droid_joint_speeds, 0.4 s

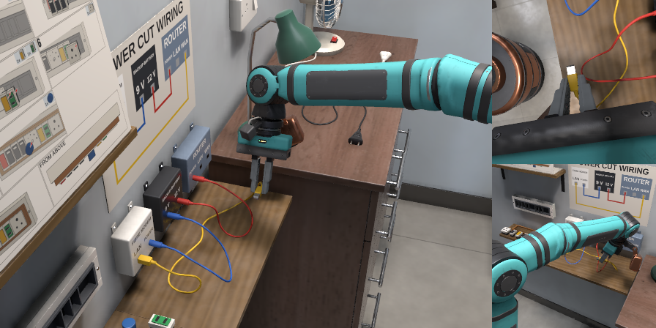R joints 14 5 102 21 81 66, 674 -71 122, -4 38 -92, 100 8 0, 14. Base. Camera 311 923 921, 30 -76 -57, -93 -37 0

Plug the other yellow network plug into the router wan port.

[0.12, -0.14, 0.09, 0.03, -0.45, 1.22, 0.93, 0.000, 0.000, 0.000]
